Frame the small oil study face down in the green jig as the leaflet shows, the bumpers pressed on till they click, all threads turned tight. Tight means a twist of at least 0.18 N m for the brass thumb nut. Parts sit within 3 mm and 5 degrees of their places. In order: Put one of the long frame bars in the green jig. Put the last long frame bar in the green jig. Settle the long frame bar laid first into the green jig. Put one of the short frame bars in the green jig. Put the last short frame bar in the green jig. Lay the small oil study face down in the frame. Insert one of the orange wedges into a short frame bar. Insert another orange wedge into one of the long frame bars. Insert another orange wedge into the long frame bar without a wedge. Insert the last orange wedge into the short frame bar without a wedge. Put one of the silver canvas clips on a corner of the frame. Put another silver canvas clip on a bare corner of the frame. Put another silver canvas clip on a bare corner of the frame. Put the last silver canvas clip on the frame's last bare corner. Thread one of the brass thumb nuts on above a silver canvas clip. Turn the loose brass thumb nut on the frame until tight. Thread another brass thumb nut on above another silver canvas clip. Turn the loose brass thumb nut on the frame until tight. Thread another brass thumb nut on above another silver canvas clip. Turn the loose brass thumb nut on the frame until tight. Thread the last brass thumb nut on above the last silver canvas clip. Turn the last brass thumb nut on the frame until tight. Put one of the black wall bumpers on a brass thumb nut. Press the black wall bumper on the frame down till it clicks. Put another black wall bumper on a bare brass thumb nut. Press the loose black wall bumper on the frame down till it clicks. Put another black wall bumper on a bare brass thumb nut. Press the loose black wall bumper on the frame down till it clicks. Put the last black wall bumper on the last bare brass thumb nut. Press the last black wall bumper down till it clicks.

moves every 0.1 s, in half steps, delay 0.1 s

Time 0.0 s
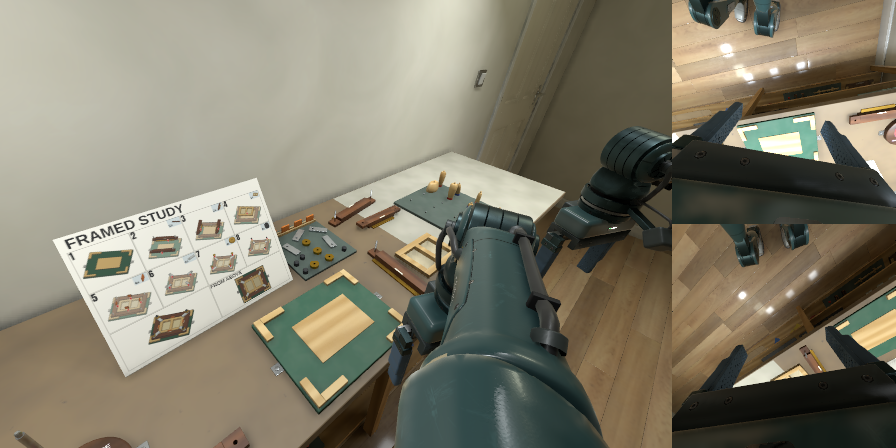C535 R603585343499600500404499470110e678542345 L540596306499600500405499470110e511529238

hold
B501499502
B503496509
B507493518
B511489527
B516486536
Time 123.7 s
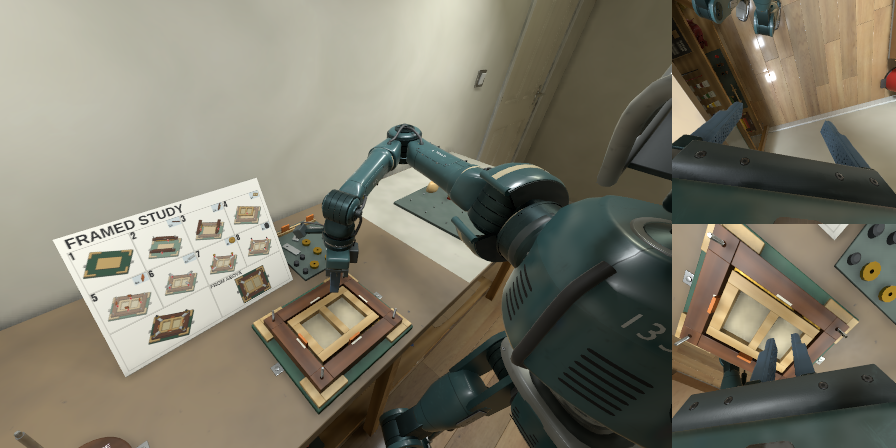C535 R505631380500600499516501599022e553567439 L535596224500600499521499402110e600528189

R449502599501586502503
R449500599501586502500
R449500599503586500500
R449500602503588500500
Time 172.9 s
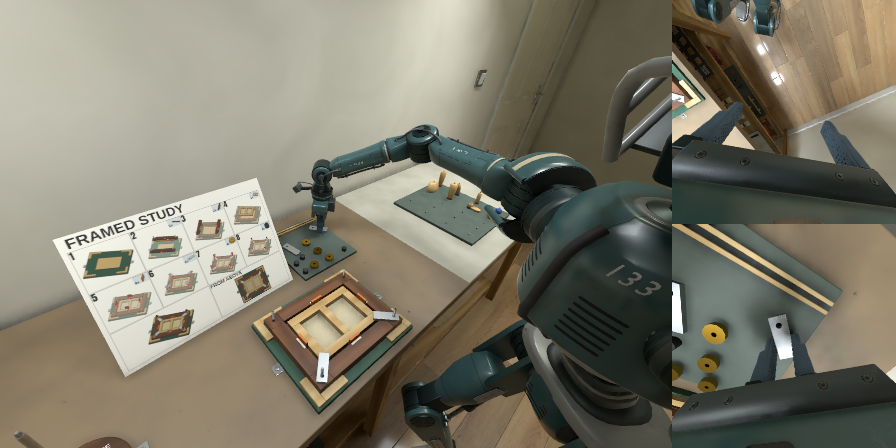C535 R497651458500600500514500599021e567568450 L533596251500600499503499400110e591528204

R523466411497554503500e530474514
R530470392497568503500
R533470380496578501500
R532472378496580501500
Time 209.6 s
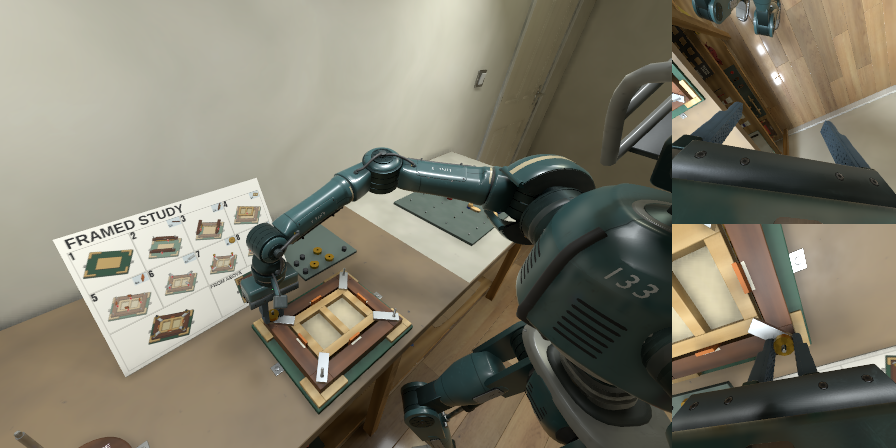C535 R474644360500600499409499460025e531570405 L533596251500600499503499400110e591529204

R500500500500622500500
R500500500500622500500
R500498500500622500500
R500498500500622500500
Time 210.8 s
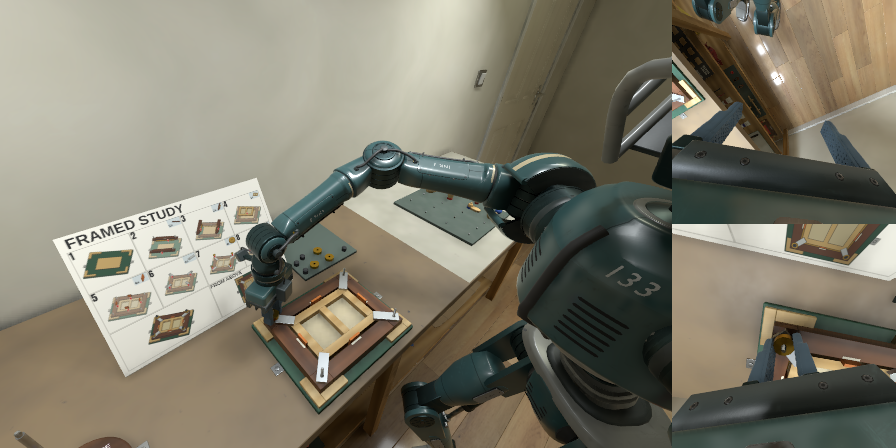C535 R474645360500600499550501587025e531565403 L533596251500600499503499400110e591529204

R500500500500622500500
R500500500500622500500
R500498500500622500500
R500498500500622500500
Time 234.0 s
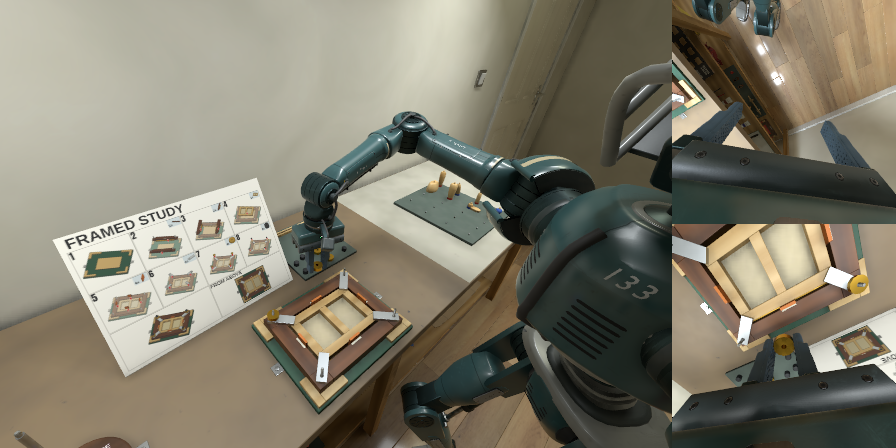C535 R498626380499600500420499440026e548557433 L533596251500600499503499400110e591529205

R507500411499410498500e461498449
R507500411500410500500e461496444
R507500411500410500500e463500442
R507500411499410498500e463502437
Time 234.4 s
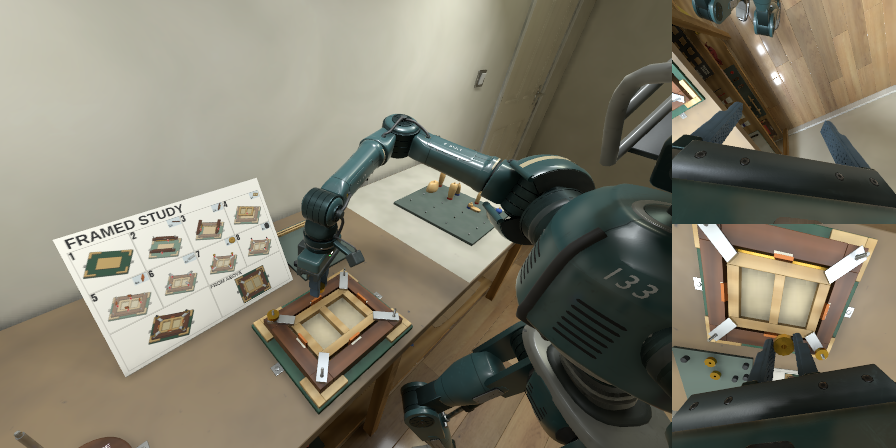C535 R500626364500600500465500406026e542557425 L533596251500600499503499400110e591529205

R506500412499410498500
R506500412500410500500
R507506417500416500500
R506512422500422500500
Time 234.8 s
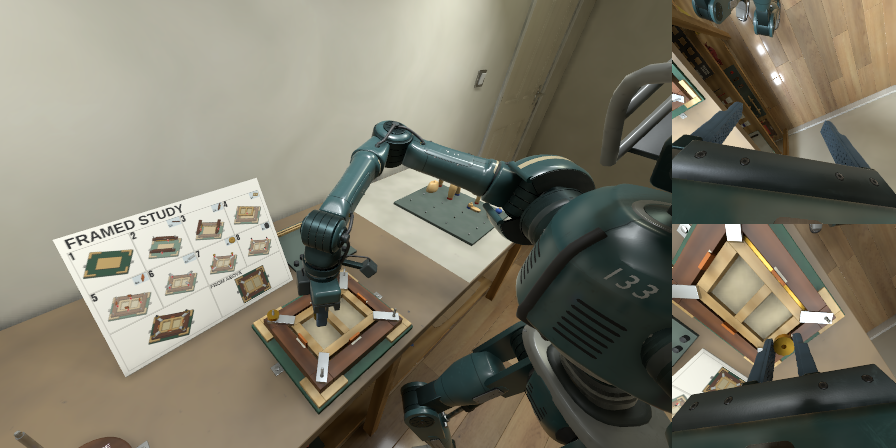C535 R501626343500600500537500407026e533558408 L533596251500600499503499400110e591529205

R505520437500434500500
R504526448500446500500
R502528462500460500500
R503530472500472500500
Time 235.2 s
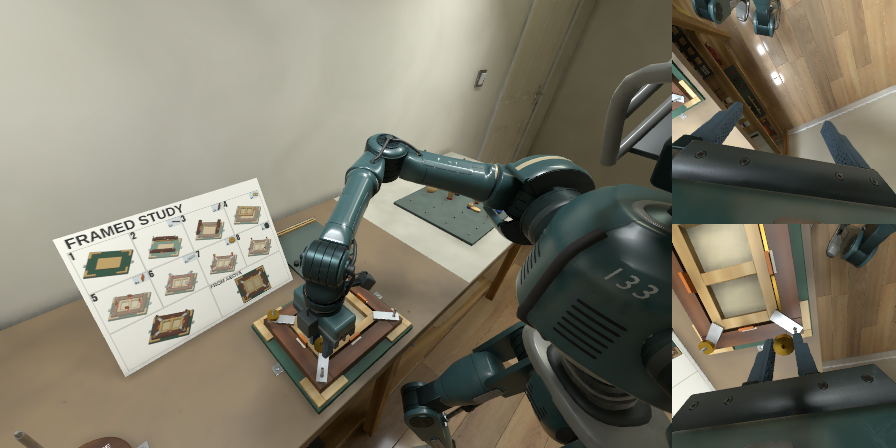C535 R502630331500600500571500429026e530561400 L533596251500600499503499400110e591529205

R502524483498484501500
R501518492498490501500
R500512497
R500508500
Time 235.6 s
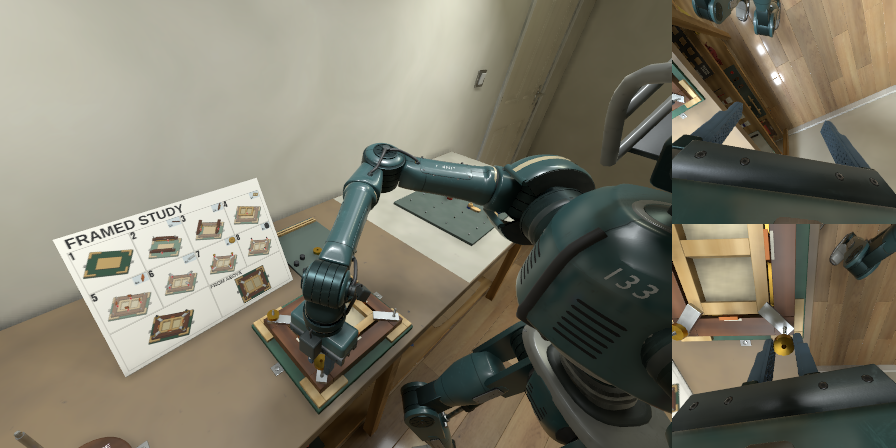C535 R503635327500600500581500441026e529565396 L533596251500600499503499400110e591529205

R500504500
hold
hold
R500500500
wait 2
R501500502
R505502503499500498500
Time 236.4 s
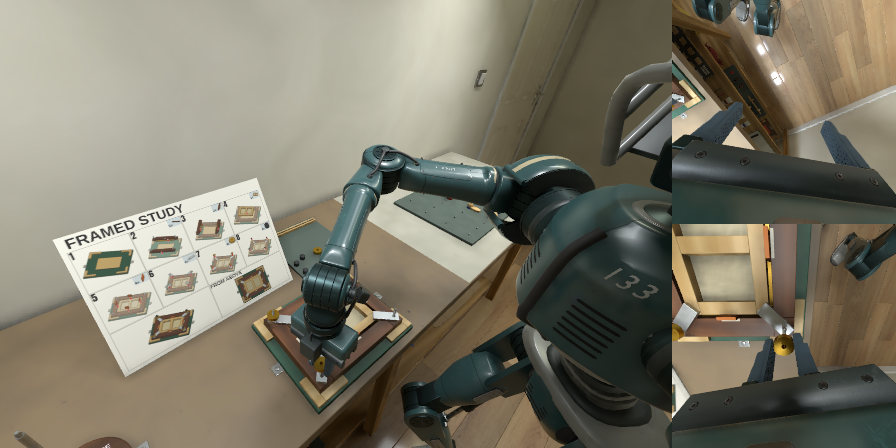C535 R503636327500600500581500441026e529565396 L533596251500600499503499400110e591529204

R507504505
R504506502
R500508500
R500510500
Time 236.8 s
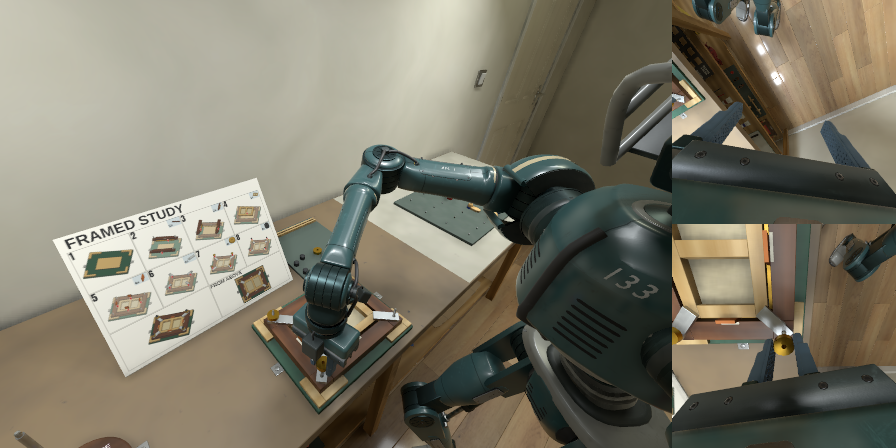C535 R504637328500600499581499441026e529566396 L533596251500600499503499400110e591529204

R500510500
R500512500
R500512500
R500512500
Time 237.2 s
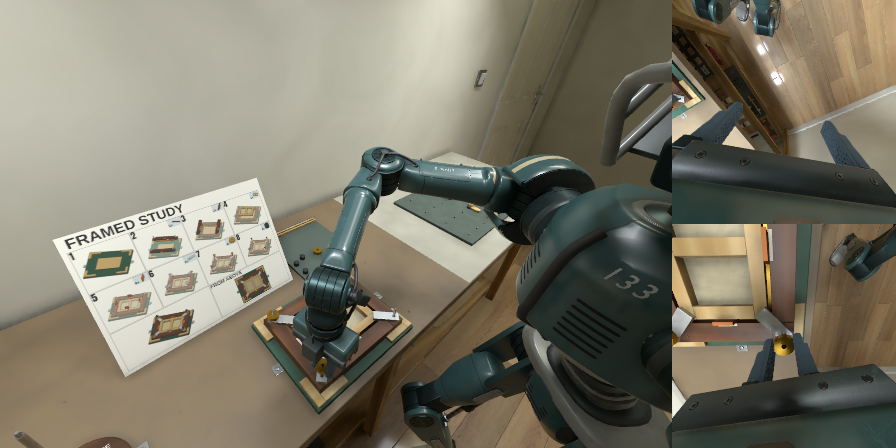C535 R503640328500600499581499441026e529567396 L533596251500600499503499400110e591529204

R500510500
R500512500
R500512500
R500510500
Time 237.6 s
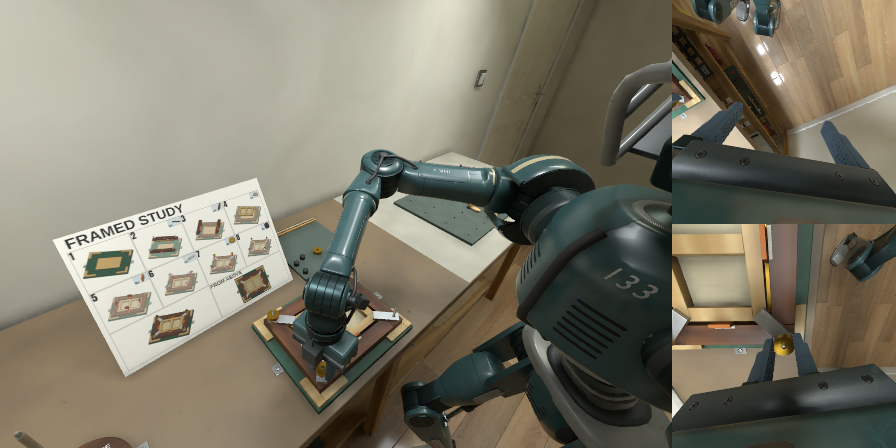C535 R503642328500600499581499441026e529569396 L533596251500600499503499400110e591529204

R500508500
R502508499
hold
hold
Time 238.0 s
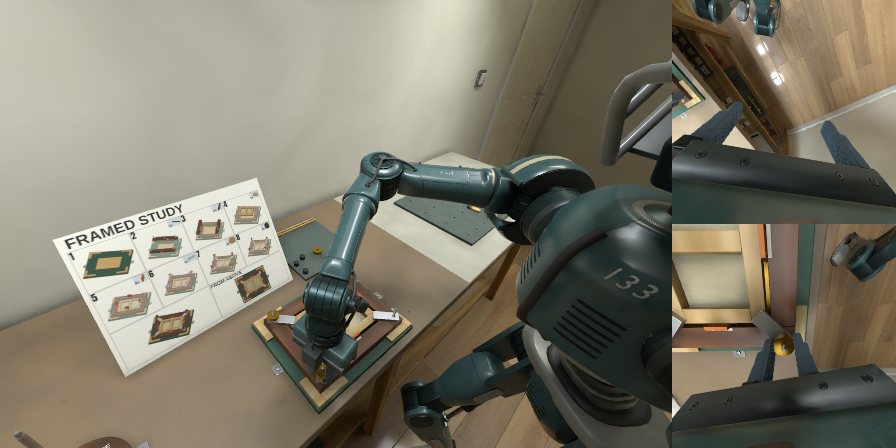C535 R503644328500600499581500441026e529569396 L533596251500600499503499400110e591529205

R502502499500548500500e500492497
R502502499500596500500
R502502499500620500500
R502502499500622500500
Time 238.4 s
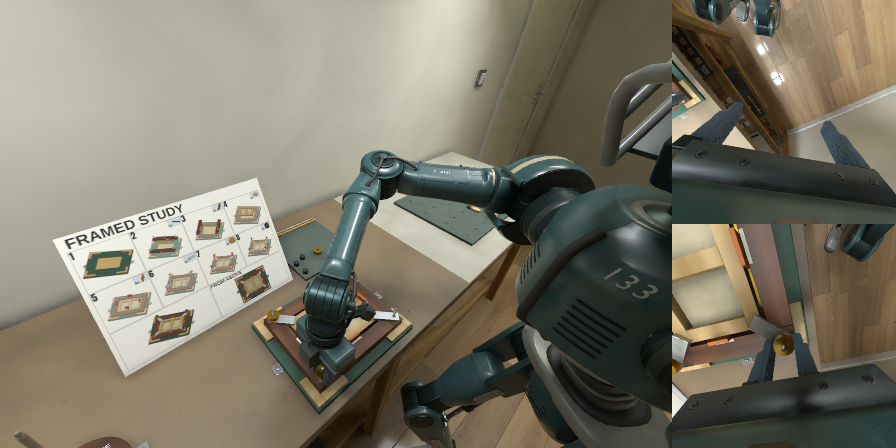C535 R503644328500600499548500412026e529568395 L534596251500600499503499400110e591529205

R502502499500622500500
R502502499500622500500
R500502500500622500500e499494496
R500502500500620500500
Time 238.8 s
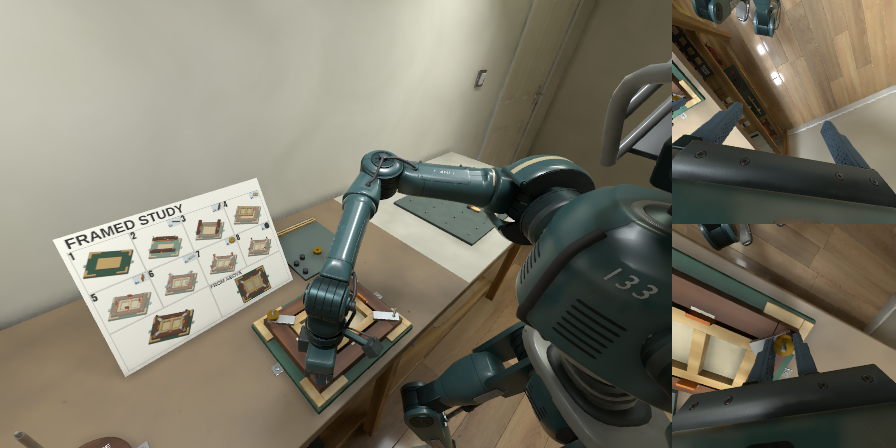C535 R504644328500600500463500407026e529568395 L533596251500600499503499400110e591529204

R500502500500620500500
R500502500500622500500
R500502500500624500500e500490497
R500502500500622500500
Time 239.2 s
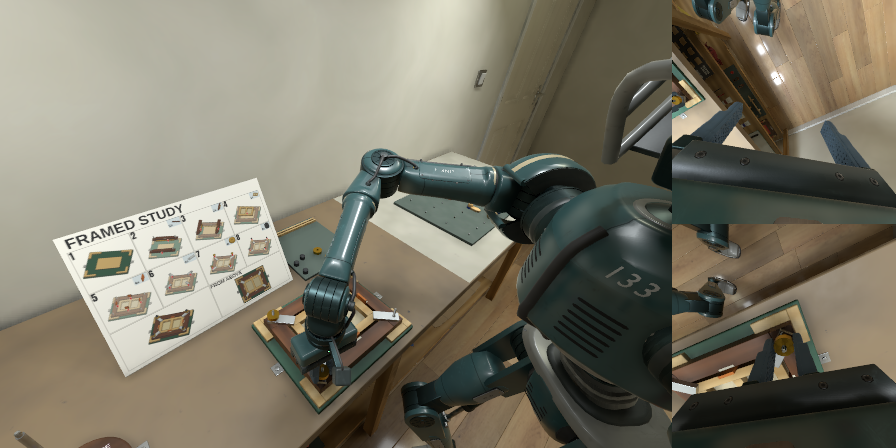C535 R503644327501600499409500458026e529567395 L533596251500600499503499400110e591528204

R500502500500622500500
R500502500500624500500
R500502500500622500500
R500502500500622500500
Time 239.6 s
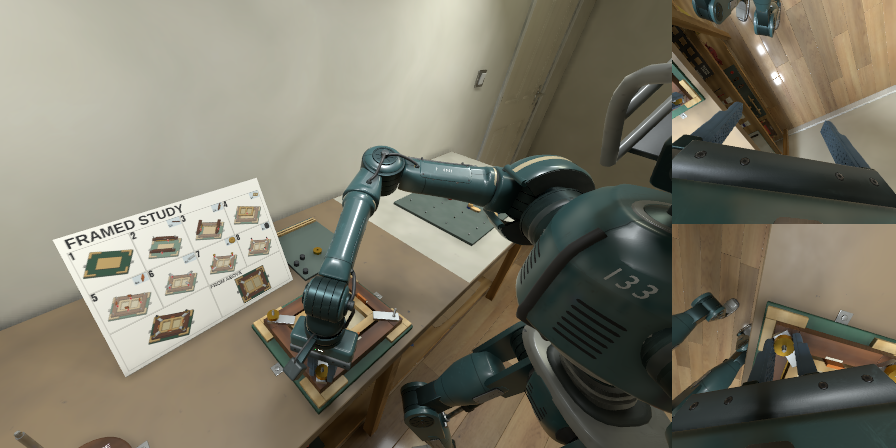C535 R503644327501600499409501542026e529565394 L533596251500600499503499400110e591529204

R500502500500622500500
R501502502500622500500e500488497
R501502502502622499500
R501502502502622499500
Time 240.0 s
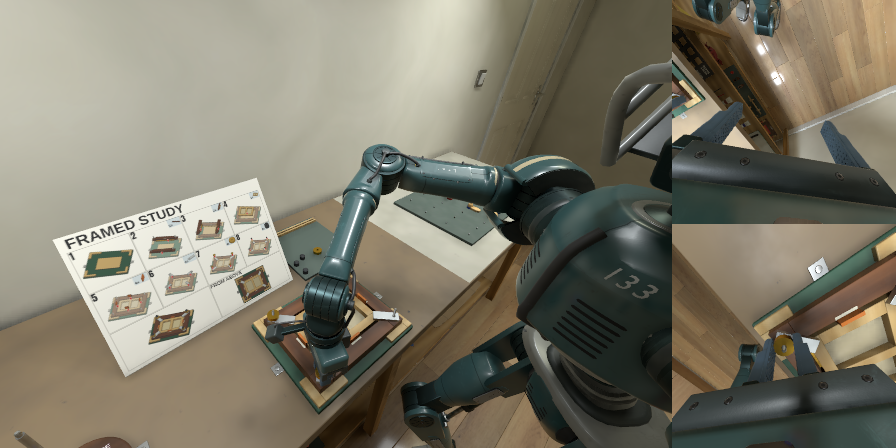C535 R503644328500600498485502599026e529563394 L533596251500600499503499400110e591529204

R500502500502622499500
R500502500502622499500
R500500500502622499500e500488490
R500500500502624499500
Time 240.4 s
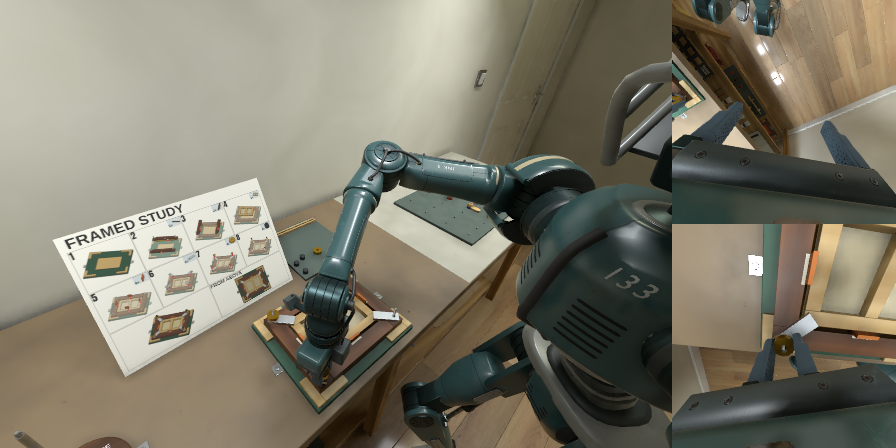C535 R503644328500600499566501575025e529562393 L534596251500600499503499400110e591529205

R500500500502622499500
R500500500500614500500
R500500500500574500500
hold
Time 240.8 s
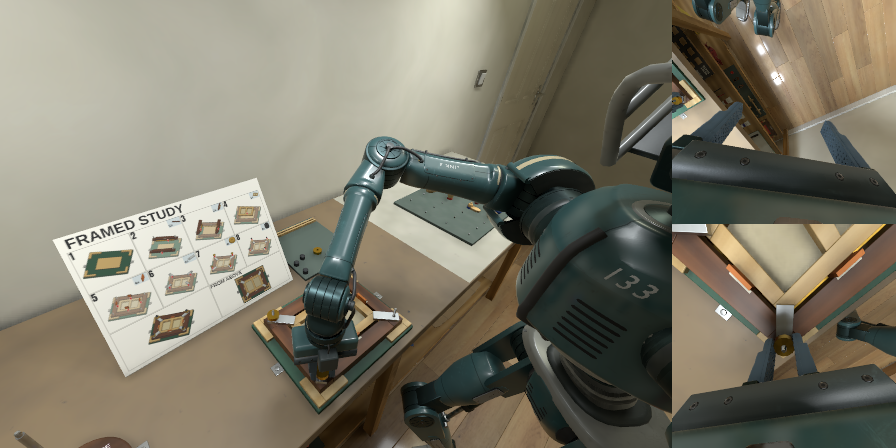C535 R503644328500600499600500509025e529560392 L534596251500600499503499400110e591529204

hold
R500500500500500500500
hold
R500500500500492500510
R500500500500452500509
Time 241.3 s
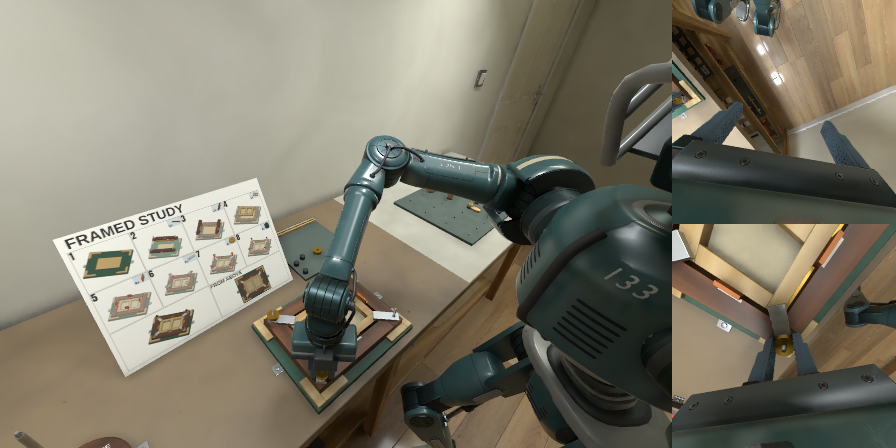C535 R503644328500600499600500497025e529559392 L533596251500600499503499400110e591529204

R500500500500406500500
R500502500500382500500
R500500500500376500500
R500500500500378500500e500506503
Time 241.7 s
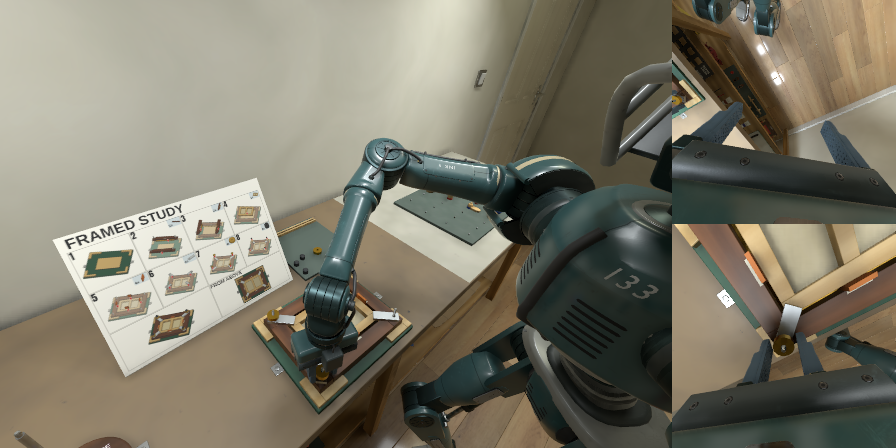C535 R503644328500600499586500550034e529561393 L533596251500600499503499400110e591529204

R500500500500376500500
R500500500500376500500
R500500500500376500500
R500500500500376500500
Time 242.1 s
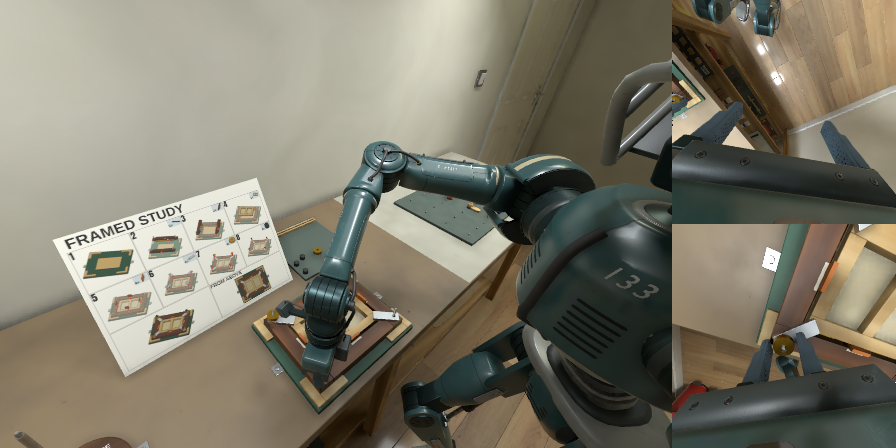C535 R503644328500600499505501600034e529564394 L533596251500600499503499400110e591529204

R502500499500376500500
R500500500500378500500
R500500500500376500500
R500500500500376500500e500502500
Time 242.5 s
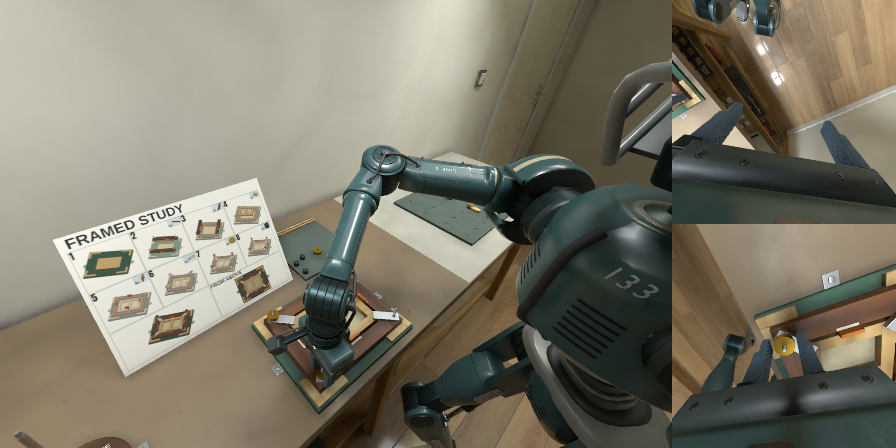C535 R504644328500600499434501575034e529565394 L533596251500600499503499400110e591529204

R500500500499376498500
R500500500499376498500
R499498498500376500500
R500500500500376500500
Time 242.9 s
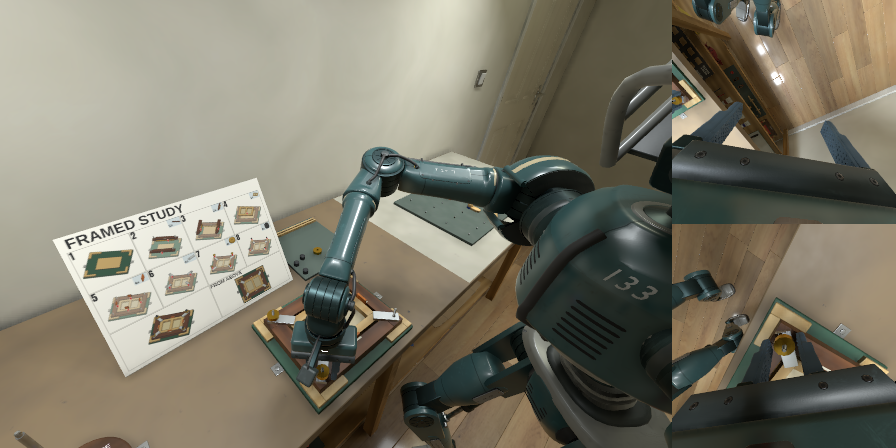C535 R503644328501600499401500486034e529567395 L533596251500600499503499400110e591529205

R500500500500376500500
R500500500500378500500e500500500
R500500500500376500500
R500500500500376500500
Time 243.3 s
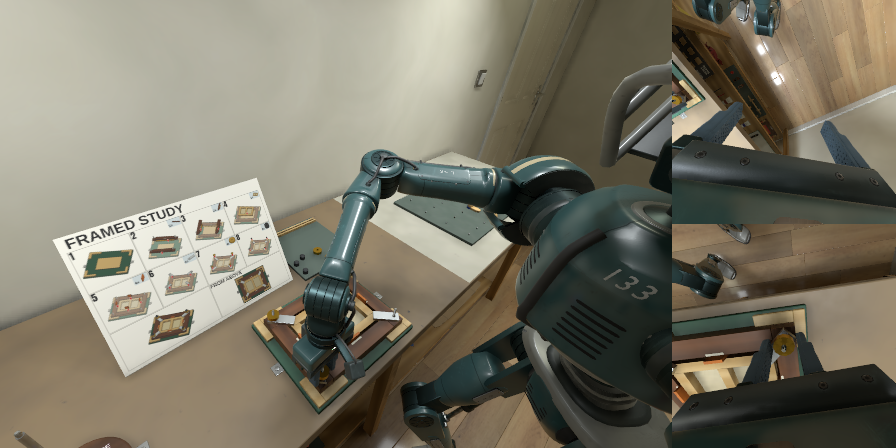C535 R503644328500600499440500420034e529568395 L533596251500600499503499400110e591529205

R500500500499376498500
R500500500499378498500
R500500500500378500500
R500500500500376500500
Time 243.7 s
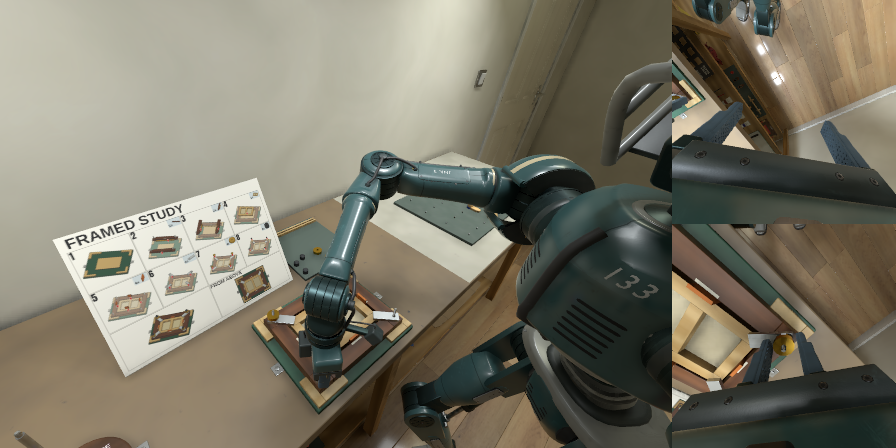C535 R503644328501600499524499403034e529569396 L533596251500600499503499400110e591529204

R500500500500384500500
R500500500500426500500
hold
R502500499500494500500
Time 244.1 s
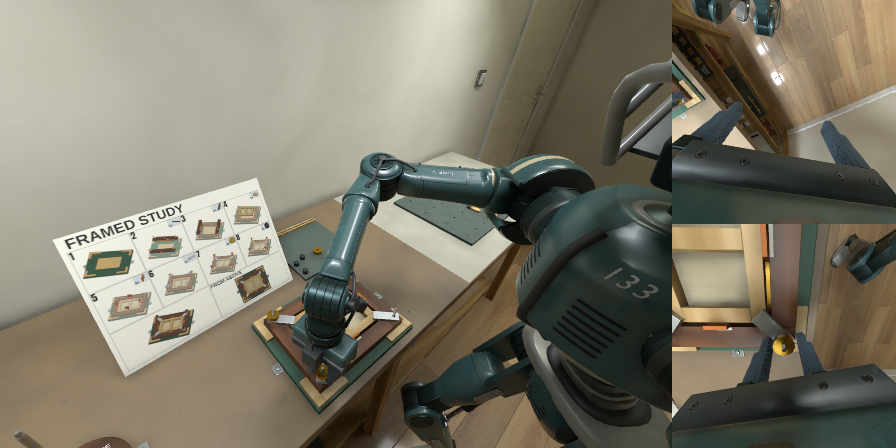C535 R503644328501600499584499445034e529570396 L533596251500600499503499400110e591529204

hold
R500500500
R500500500500510500481e499494498
R500500500500550500500e500490497
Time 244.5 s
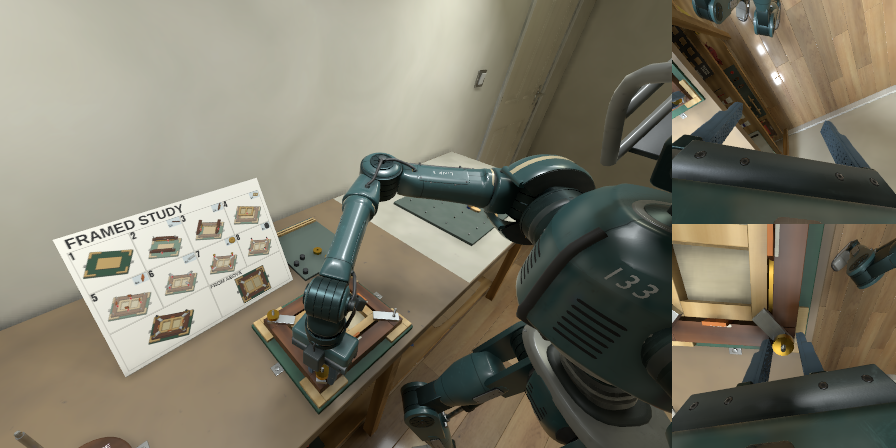C535 R504644328501600499585499447033e529569396 L533596251500600499503499400110e591529204

R500500500500594500500
R500500500500620500500
R500500500500624500500
R500500500500624500500
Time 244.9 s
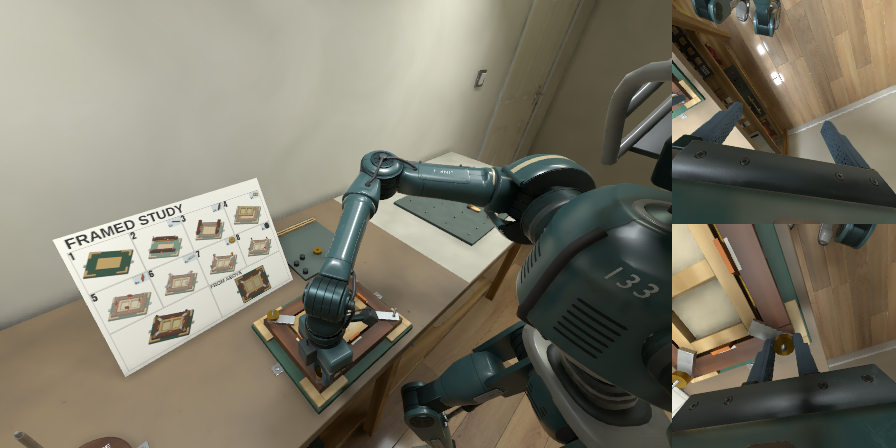C535 R503644328500600499545499411027e529568396 L533596251500600499503499400110e591529204

R500500500500624500500
R500500500502624499500e499490493
R500500500502622499500
R500500500502624499500
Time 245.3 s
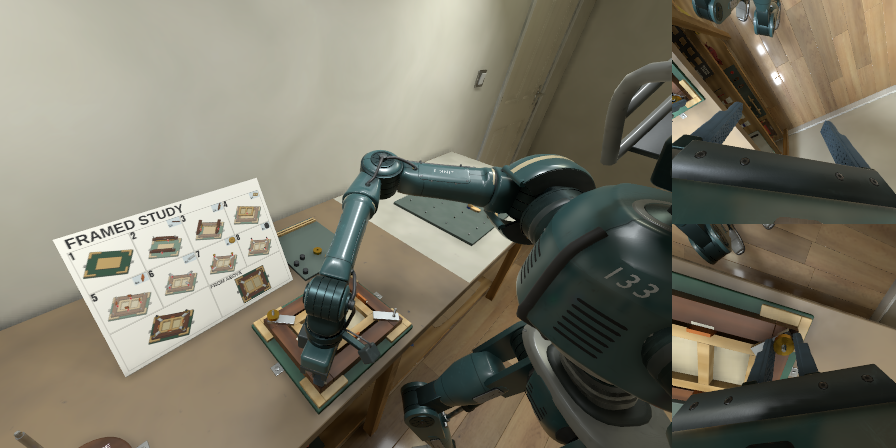C535 R503644328500600499458499409027e529568396 L533596251500600499503499400110e591529204

R500500500500624500500
R500500500501624502500
R500500500503624500500
R500500500500624500500
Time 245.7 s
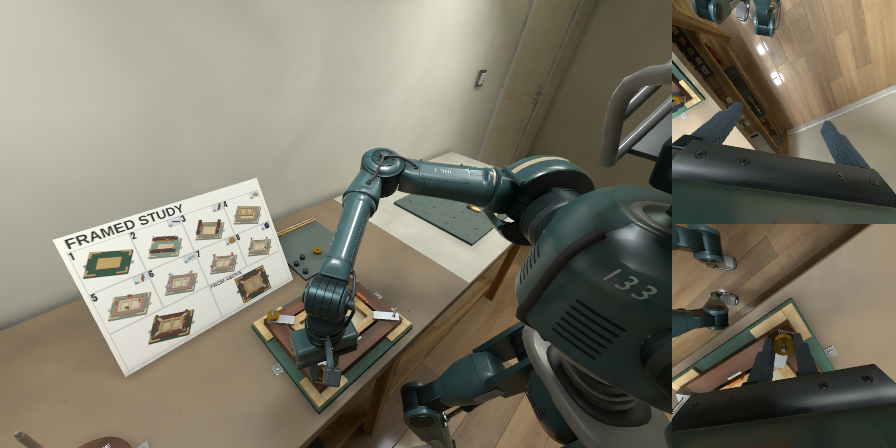C535 R503644328500600499403500475027e529567395 L533596251500600499503499400110e591529205

R500500500500626500500e500488497
R500500500500624500500
R500500500500624500500
R500500500500624500500
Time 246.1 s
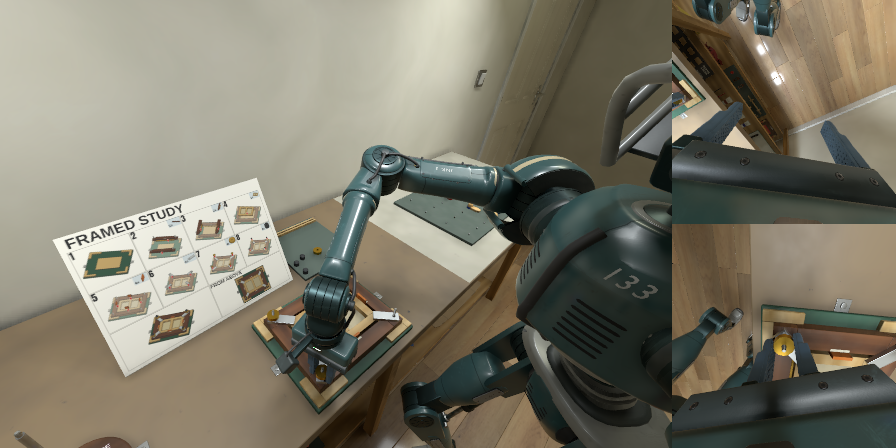C535 R503644328500600499419501559027e529565394 L533596251500600499503499400110e591529205

R500500500500624500500
R500500500500624500500e499488493
R500500500500624500500
R500500500500624500500
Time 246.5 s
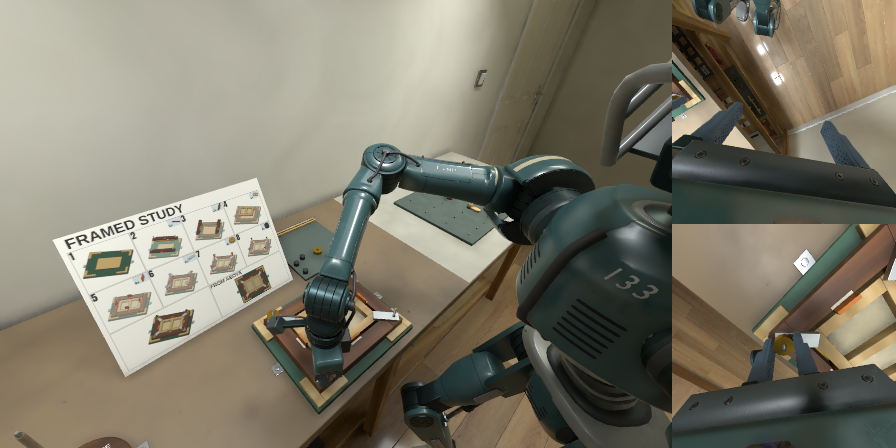C535 R503644328500600499507501600027e529563394 L533596251500600499503499400110e591529204

R500500500500624500500
R500500500500624500500
R500500500500624500500
R500500500500624500500e501484492
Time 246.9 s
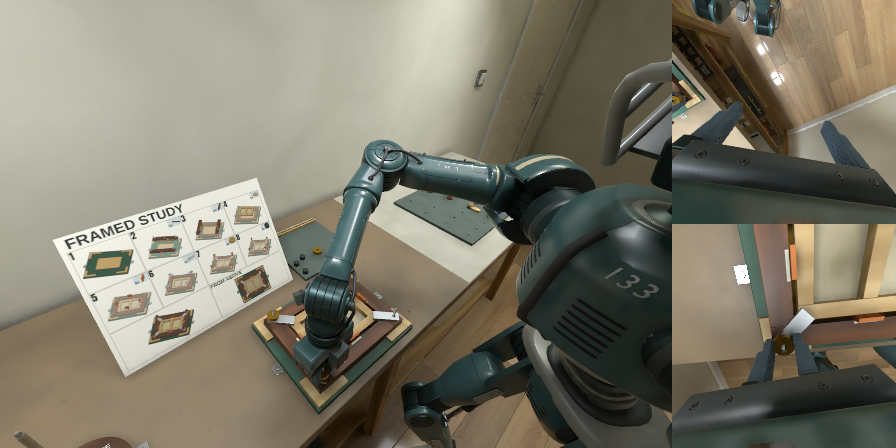C535 R503644328500600499574501567027e529562393 L533596251500600499503499400110e591529204

R500500500500618500500
R500500500500574500500
R500500500500530500500
hold
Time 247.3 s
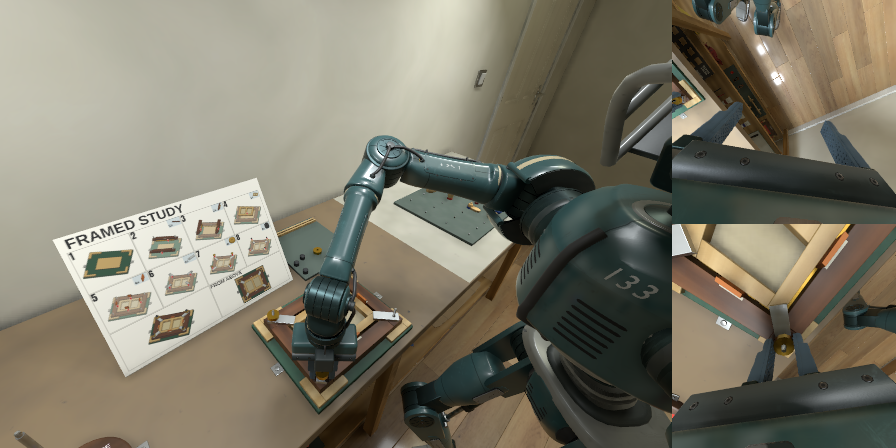C535 R503644327500600499600500496027e529559392 L533596251500600499503499400110e591529204

hold
R500500500500450500510
R500500500500400500508
R500500500500380500500
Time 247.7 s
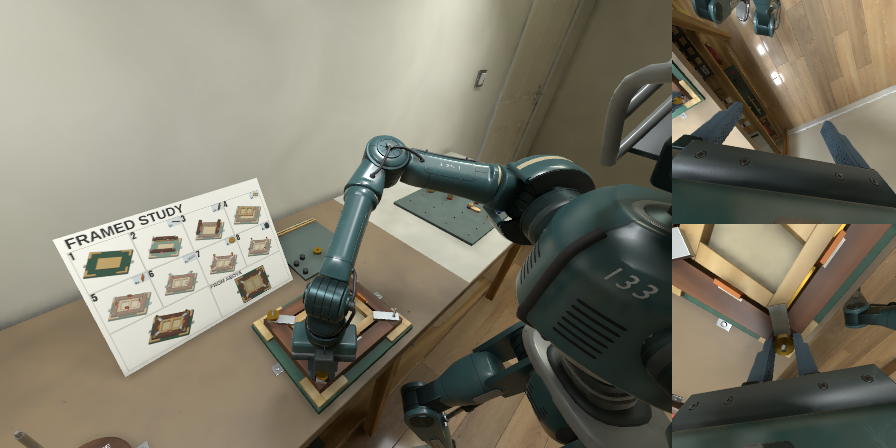C535 R503644327500600499598500518032e529560392 L533596251500600499503499400110e591529204

R500500500500378500500
R500500500500376500500
R500500500500376500500
R500500500500376500500
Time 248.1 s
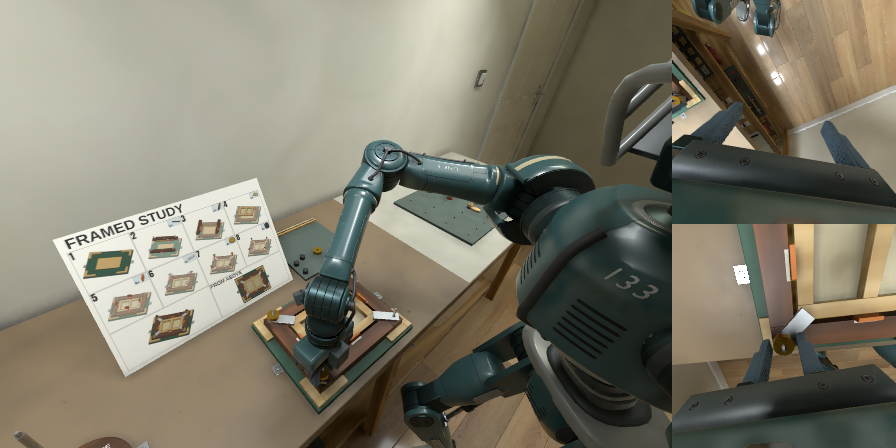C535 R504644327500600499549501587035e529563394 L533596251500600499503499400110e591529204

R500500500500376500500
R500500500500376500500e500500500
R500500500500376500500
R500500500500378500500
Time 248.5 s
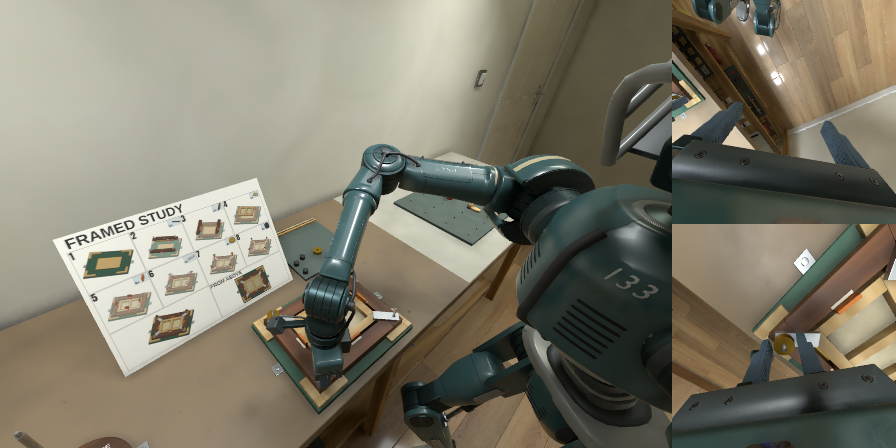C535 R503644328500600499463501593035e529564394 L533596251500600499503499400110e591529204

R502500499500376500500
R500500500500376500500
R500500500500376500500
R500500500499376498500
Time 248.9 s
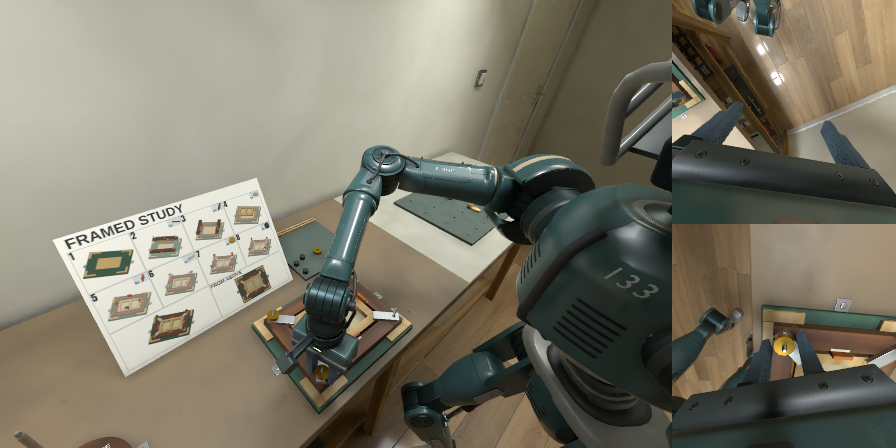C535 R504644328500600499405500530035e529566395 L533596251500600499503499400110e591529204

R500500500499376498500
R500500500500376500500
R500500500500378500500
R500500500500378500500
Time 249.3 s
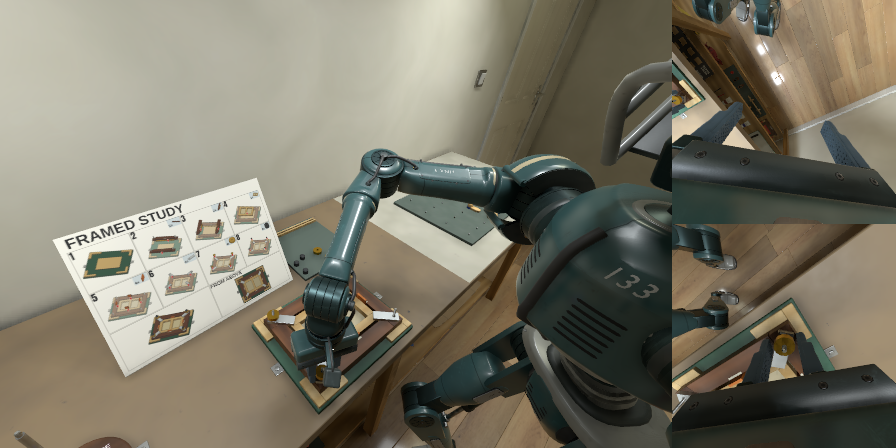C535 R503644328500600499411500454035e529567395 L533596251500600499503499400110e591529204

R500500500500376500500e500500500
R500500500500378500500
R500500500500376500500
R500502500500376500500
